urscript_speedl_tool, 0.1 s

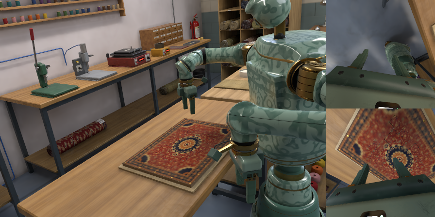R 65 495 1247, 0 100 0, 35 0 -94, 69. L 163 498 627, 1 100 0, -8 0 100, 69. Base. Camera 1511, -4 36 93, 99 12 0

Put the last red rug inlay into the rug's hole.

speedl(in_tool([0.088, -0.162, 0.001, 0.01, 0.03, 0.51]), a=5) # right
rq_move(96) # right
speedl(in_tool([0.000, 0.000, 0.000, 0.00, 0.00, 0.00]), a=5) # left
rq_move(96) # left
set_base([0.000, 0.000, 0.00])
